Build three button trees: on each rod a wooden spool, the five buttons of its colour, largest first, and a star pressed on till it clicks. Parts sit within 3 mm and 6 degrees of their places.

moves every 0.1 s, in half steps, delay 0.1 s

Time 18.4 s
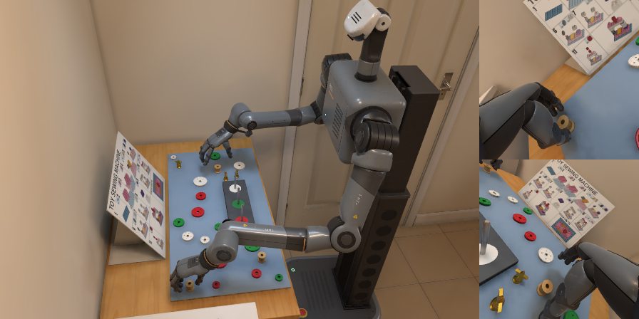C539 R482777592495600498408494460096t517487622i529606623m506607625r482607621e592738626 L466786445494600500600506502036t517480624i526427625m506427625r485427621e582735452

L500516500t500495500m500505500r500505500
Lt500495500i499506500m500505500r500505500
Lt500495500i499506500m500505500r500505500
Li499506500m500505500r500505500
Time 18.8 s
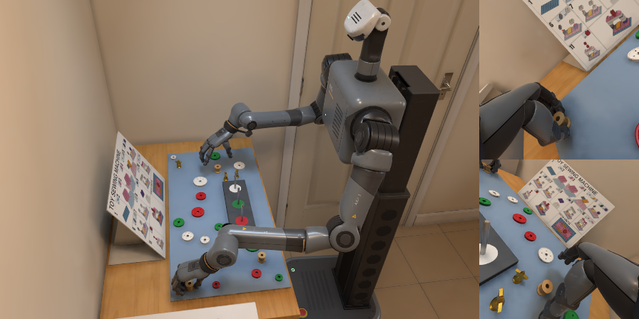C539 R482777592495600498408494460096t517487622i529606623m506607625r482607621e592738626 L466790445494600500600506502023t517473624i525434625m506433625r486433621e581736453

Lt500495500i499506500m500505500r500505500
Lt500495500i499506500m500505500r500505500
Lt500500499i500501500m500505500r500505500
Li500501499m500505500r500505500
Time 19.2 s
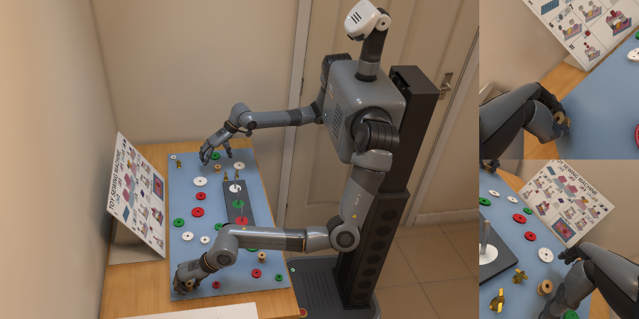C539 R482777592494600498408494460096t517487622i529606623m506607625r482607621e592738626 L466789445494600500600506502015t517471624i525438626m506440625r486439621e581736453

Lt500496499i500505498m500500499r501507500
L500494500t500491498i499507498m500500499
L500484500t501489498i499507498
L504468506m500501499
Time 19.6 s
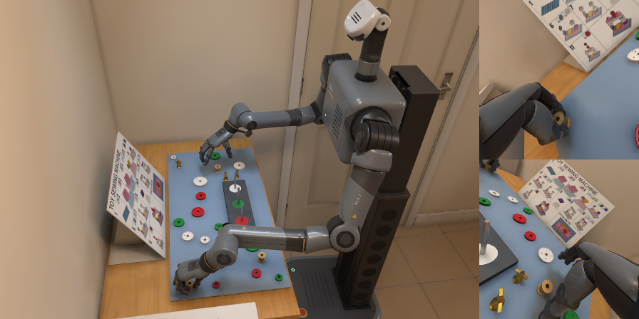C539 R482777592495600498408494460096t517487622i529606623m506607625r482607621e592738626 L466789445494600500600506502014t516471623i525440625m506441624r487446621e581736453

L511456517m500502499
L527452542
L541454567
L550460584
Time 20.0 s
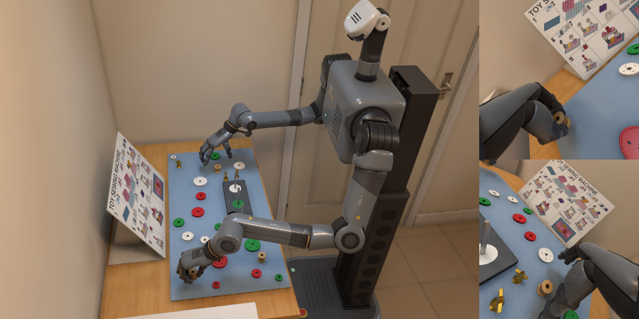C539 R482777592495600498408494460096t517487622i529606623m506607625r482607621e592738626 L470779452494600500600506502014t516470624i525440625m506441624r487447621e585737453

L552464586
L551466588
L551466588
L553468588
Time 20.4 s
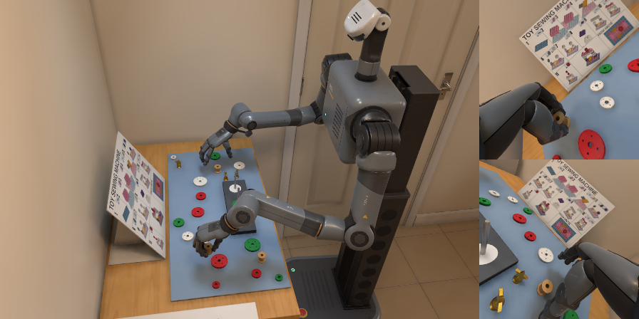C539 R482777592495600498408494460096t517487622i529606623m506607625r482607621e592738626 L482771471494600500600506502014t516470624i525440625m506441624r487447621e595741459

L553468588
L551466588
L553466590
L553468590
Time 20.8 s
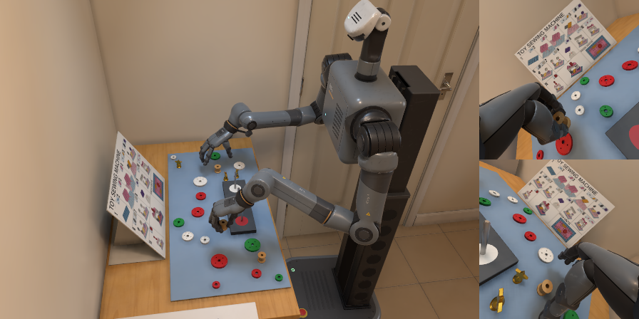C539 R482777592495600498408494460096t517487622i529606623m506607625r482607621e592738626 L494763491494600500600506502014t516470624i525440625m506441624r487447621e602743467

L552468586e516504527
L548472582e507500509
L544480574500502500500e500500498
L532498551e504500500
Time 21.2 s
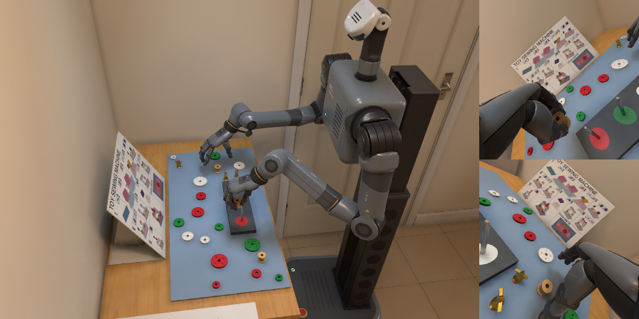C539 R482776592495600498408494460096t517487622i529606623m506607625r482607621e592738626 L505757510493600500600507502014t516470624i525440625m506441624r487447621e606744472

L516514527e508500505
L507516515e506498502
L502510504
L500508500
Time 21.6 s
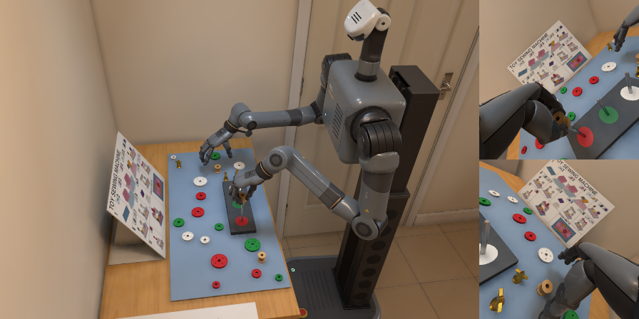C539 R482776592494600498408494460096t517487622i529606623m506607625r482607621e592738626 L508759515493600500600507501014t516470624i525440625m506441624r487447621e607744473

hold
L500502498
hold
hold
